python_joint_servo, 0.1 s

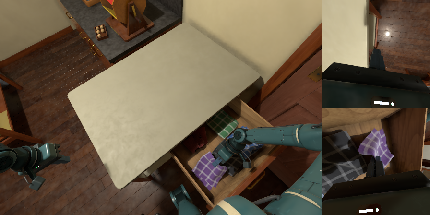R joints -5 83 -59 96 128 -38 -32, 162 -373 715, -11 57 -82, 1 82 57, 3. L joints 74 36 -76 93 83 -87 50, 490 124 957, 0 -17 -99, 10 98 -17, 0. Torso joints 432. Base. Camera 209 -175 1505, 41 -17 -90, -56 -83 -9
right.servo_j([-0.096, 1.451, -1.027, 1.680, 2.235, -0.667, -0.551])
right.gripper.move(0.003)
left.servo_j([1.293, 0.622, -1.327, 1.626, 1.448, -1.524, 0.869])
left.gripper.move(0.000)
torso.move(0.432)
base.move(0.000, 0.000, 0.000)

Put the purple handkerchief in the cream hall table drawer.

right.servo_j([-0.092, 1.403, -1.015, 1.590, 2.267, -0.733, -0.607])
right.gripper.move(0.006)
